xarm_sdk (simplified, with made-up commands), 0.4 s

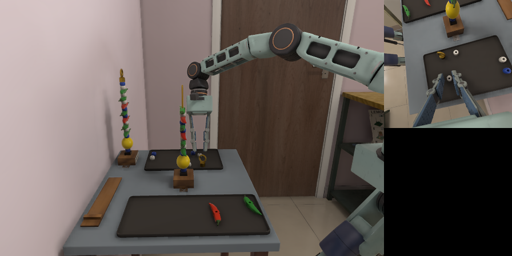R 468 -409 808, 4 42 -91, 100 -8 0, 25. Camera 598 501 1170, -10 -95 -30, -99 11 0
arm.set_servo_cartesian([467.9, -408.7, 808.0, 179.8, -24.9, 85.7])
arm.set_gripper_position(156)

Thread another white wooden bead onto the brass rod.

arm.set_servo_cartesian([468.7, -408.7, 791.5, 179.8, -25.0, 85.7])
